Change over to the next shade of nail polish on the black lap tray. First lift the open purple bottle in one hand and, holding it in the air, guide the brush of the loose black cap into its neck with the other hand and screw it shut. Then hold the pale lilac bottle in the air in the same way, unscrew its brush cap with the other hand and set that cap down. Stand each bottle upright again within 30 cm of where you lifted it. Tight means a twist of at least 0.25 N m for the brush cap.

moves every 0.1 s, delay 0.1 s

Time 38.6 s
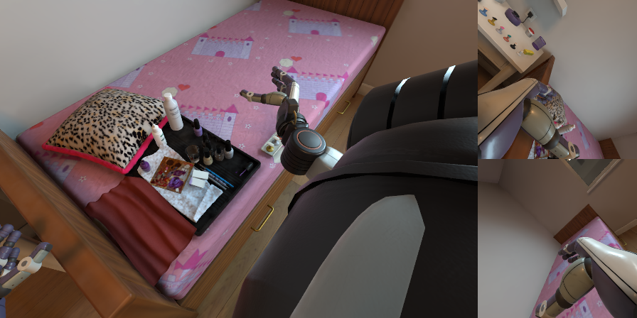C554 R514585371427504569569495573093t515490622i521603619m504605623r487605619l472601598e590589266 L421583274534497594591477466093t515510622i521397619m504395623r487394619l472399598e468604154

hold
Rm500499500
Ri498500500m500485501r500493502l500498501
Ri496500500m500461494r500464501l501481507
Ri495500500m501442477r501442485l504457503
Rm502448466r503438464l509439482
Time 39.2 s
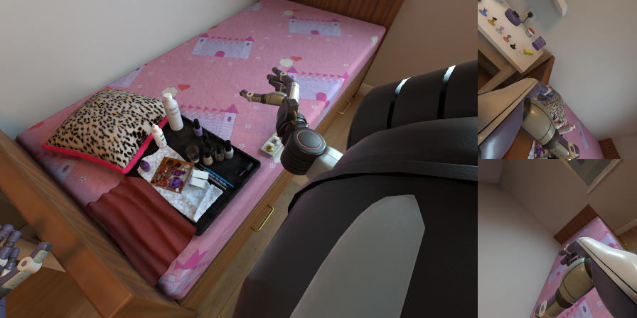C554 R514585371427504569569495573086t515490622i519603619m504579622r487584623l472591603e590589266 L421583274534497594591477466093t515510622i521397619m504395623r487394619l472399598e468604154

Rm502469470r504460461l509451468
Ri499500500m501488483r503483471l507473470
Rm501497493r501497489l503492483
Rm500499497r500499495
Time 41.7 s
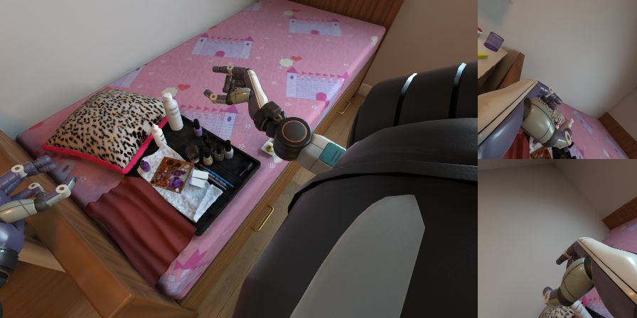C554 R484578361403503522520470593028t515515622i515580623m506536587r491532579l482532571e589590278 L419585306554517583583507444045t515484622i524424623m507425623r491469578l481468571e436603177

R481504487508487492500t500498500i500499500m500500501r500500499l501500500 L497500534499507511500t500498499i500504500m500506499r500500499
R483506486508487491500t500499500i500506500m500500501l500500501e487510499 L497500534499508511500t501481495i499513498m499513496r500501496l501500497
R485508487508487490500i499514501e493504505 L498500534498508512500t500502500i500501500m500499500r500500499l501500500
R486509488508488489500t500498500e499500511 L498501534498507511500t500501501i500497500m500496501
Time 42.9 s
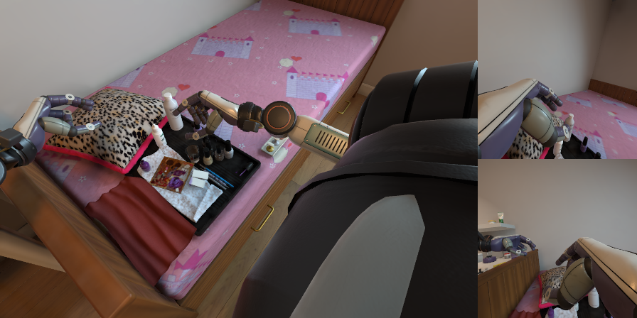C554 R468596345418553479450451571025t515517622i515578623m506536587r491532578l481532570e588586295 L418588345561555557547533418036t515478622i524427623m506427623r491469578l482468570e409579217

R504523499505493484500 L504500508492506509500
R506523501505494484500 L504500508492506509500
R508522503505495484500 L505500508491505509500
R510522504505496483500 L505499508491505510500
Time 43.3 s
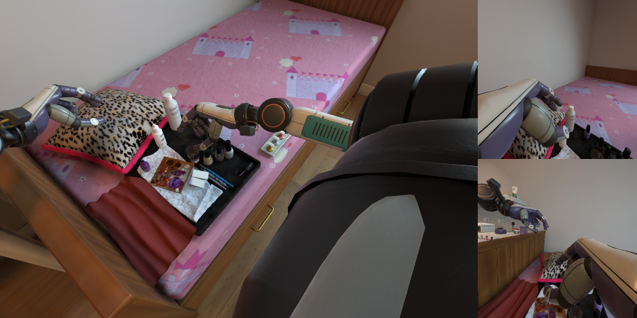C554 R470607344436573476432460561025t515517622i515578623m506536587r491532578l481532570e590579304 L419588349557569544535528411036t515478622i524427623m506427623r491469578l482468570e407571225

R512521506505496483500 L505499508492505510500
R514521508504497483500 L505500508492505509500
R516520509504498482500 L505500508492506509500
R518518509504498482500 L505499508492506509500
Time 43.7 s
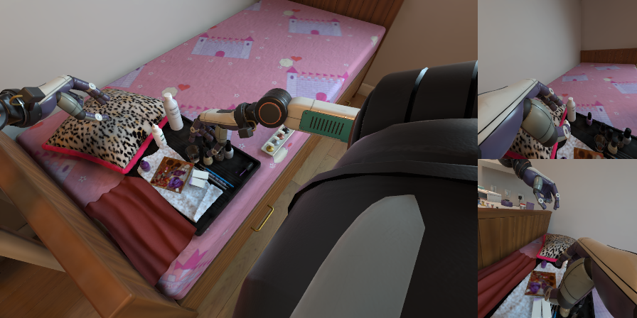C554 R476618347458588479420475554025t515517622i515578623m506536587r491532578l481532570e590575311 L421589352549582530524520405036t515478622i524427623m506427623r491469578l482468570e407563233

R519517511504499482500 L505499508491505509500
R521516512504500482500 L506500508491505510500
R522513513504501483500 L506500509492506510500
R524512514504502483500 L506500509492506510500e511478522
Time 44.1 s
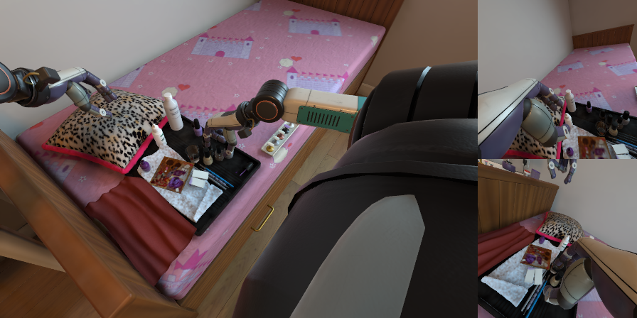C554 R485626352484597484415495552025t515517622i515578623m506536587r491532578l481532570e589570316 L423590355539591515514510401036t515478622i524427623m506427623r491469578l482468570e410555243

R525510514504503482500 L506500508492505509500e510474522
R525508514504503483500 L506501508492505509500e513474522
R522506513503503485500 L505501508492505509500e517476523
R519504511502503487500 L505500508492505510500e521479524
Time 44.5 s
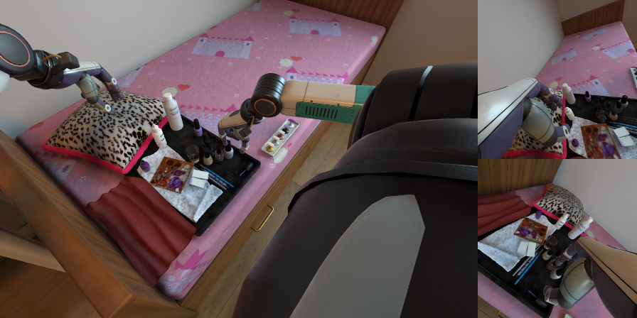C554 R497631359509599490418513556025t515517622i515578623m506536587r491532578l481532570e588566321 L425591359526597500504499400036t515478622i524427623m506427623r491469578l482468570e415545253

R513502506502502492500 L504500506494504507500
R505500502501500497500 L502499502497502503500
L500499500
hold
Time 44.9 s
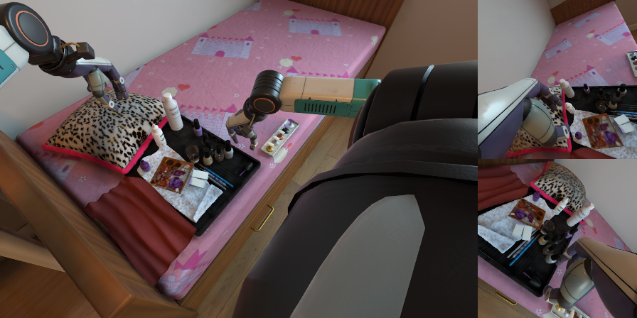C554 R503633362522597492422522559025t515517622i515578623m506536587r491532578l481532570e587564323 L426591361516598490499490401036t515478622i524427623m506427623r491469578l482468570e422539260

hold
R500501499 L501499499
R500505499e499508498 L500498499e496502499
R500509500e499513498 Le494505499
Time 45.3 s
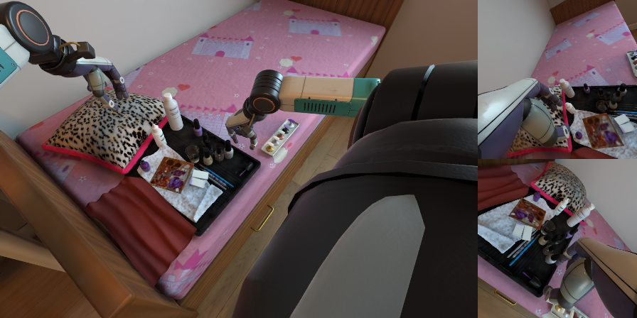C554 R503633362522597492422522558025t515517622i515578623m506536587r491532578l481532570e587564323 L426591361516598490499490401036t515478622i524427623m506427623r491469578l482468570e422539260

R500512500e499515499 Le493507499
R500515500500500499500e499517499 Le493507499
R501517499e499519499 Le492508499
R500517500e500519498 Le492509500
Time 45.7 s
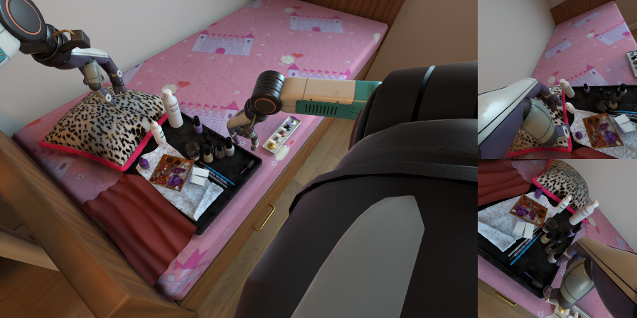C554 R504633361522597492422523558025t515517622i515578623m506536587r491532578l481532570e588565322 L427585360516598490499490400036t515478622i524427623m506427623r491469578l482468570e420536259

R500517500e500519498 Le493510500
R500515500e500518498 Le493509500
R500513499e500516498 L501500500e494508500
R500510500e500513498 L501500500e497506500
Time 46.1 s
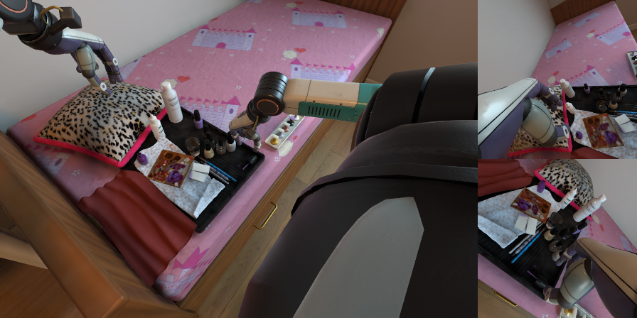C554 R506632360523597492422523558025t515517622i515578623m506536587r491532578l481532570e589565320 L429577359516598490499490400036t515478622i524427623m506427623r491469578l482468570e419532258

R500506500e500509497 Le498504500
hold
hold
R500499500
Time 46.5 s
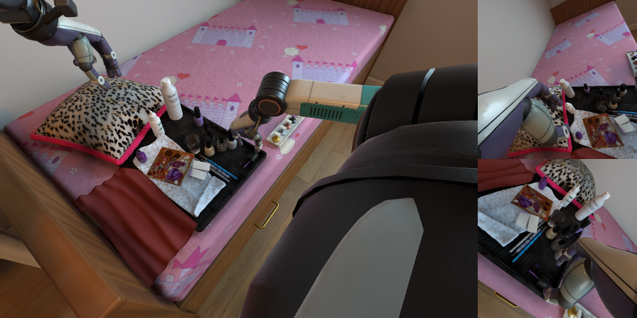C554 R507632359523597492422523558025t515517622i515578623m506536587r491532578l481532570e590566318 L429574358516598490499490400036t515478622i524427623m506427623r491469578l482468570e418531257

hold
hold
R503508499500501501500t500502500i500497500
R506517498t500504500i500495500
R508520498500502500500t501518497i501481498m500499497r500499497l501500498
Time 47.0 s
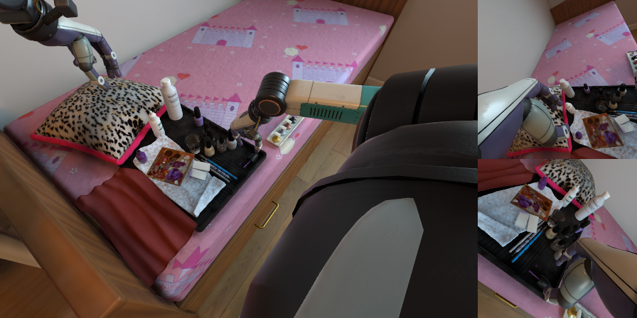C554 R507633359522597492422523559025t515517622i515578623m506536587r491532578l481532570e590567318 L429574358516598490499490401036t515478622i524427623m506427623r491469578l482468570e418531257

R508519499501502500500t500501500i500499500m500501500r500499500l501501500
R507517498t501508498i501492499m500500499r500499499l501500500
R506514499500501500500t499493502i499509501m500501501r500500501l500501502
R503507499l500500501
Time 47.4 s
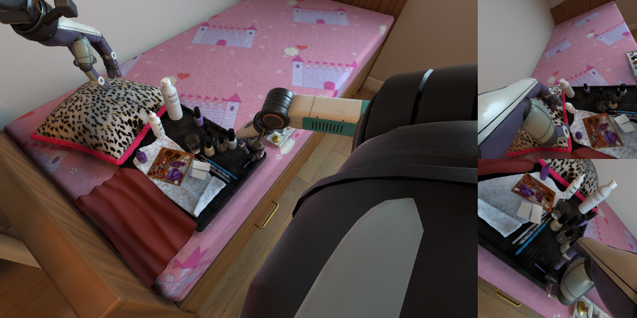C554 R510642359522597492424522561013t516525621i516569622m506536586r491531578l482532570e591570314 L429574358516598490499490401036t515478622i524427623m506427623r491469578l482468570e418531257

Rm500500501
Rt500497500
R500500500
hold
R500501501
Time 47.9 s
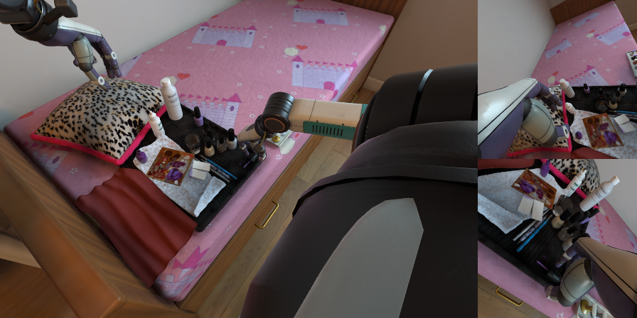C554 R511644359522597491424522561020t515520622i515574623m506537587r491531578l482532570e591571313 L429574358516598490499490401036t515478622i524427623m506427623r491469578l482468570e418531257

R501503501
R501504500
R500504499
R500504500
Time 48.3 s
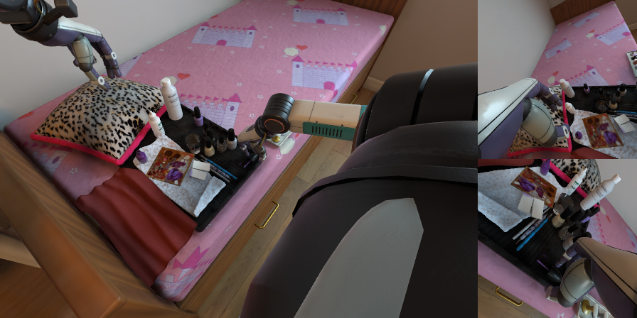C554 R511645359522597491424522561020t515520622i515574623m506537587r491531578l482532570e591571313 L429574358516598490499490401036t515478622i524427623m506427623r491469578l482468570e418531257

R500504500
R500504500
R500504500
R500504499
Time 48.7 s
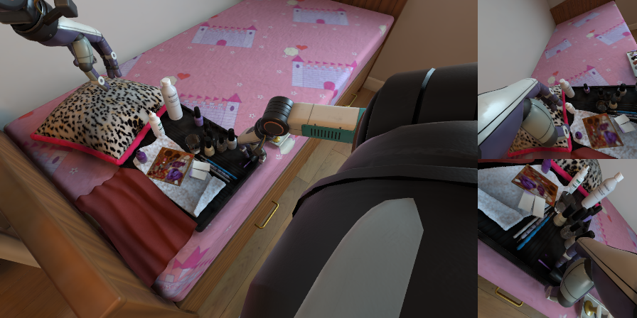C554 R511648359522597491424522561020t515520622i515574623m506537587r491531578l482532570e590573313 L429574358516598490499490401036t515478622i524427623m506427623r491469578l482468570e418531257

R500504499
R500505499
R501499499i500502500
Ri500504500
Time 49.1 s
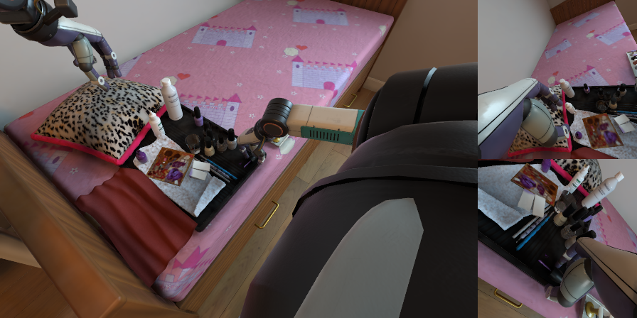C554 R511648359521597492424521561019t515520622i515572623m506536587r491531578l482532570e589573313 L429574358516598490499490400036t515478622i524427623m506427623r491469578l482468570e418531258

hold
Ri500501500
hold
R500500500
R500500499t500497500i500503500
R500499499i500505500
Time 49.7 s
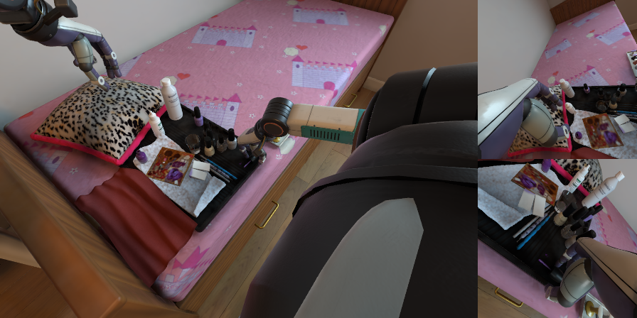C554 R511648359521597491424522561021t515520622i515575623m506536587r491531578l482532570e590573313 L429574358516598490499490401036t515478622i524427623m506427623r491469578l482468570e418531257

R500498499t500497500i500505500
R500498499i500504500
R500498499i500501500
Ri500499500
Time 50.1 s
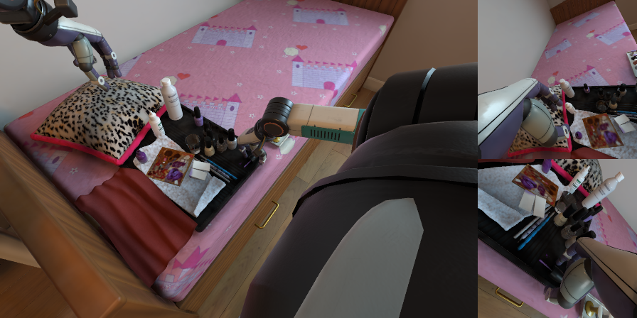C554 R511647359522597491424522561026t515517622i515580623m506536587r491531578l482532570e590572313 L429574358516598490499490401036t515478622i524427623m506427623r491469578l482468570e418531257

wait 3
Rt500504500i500497500
Ri500496500
hold
Ri500495500
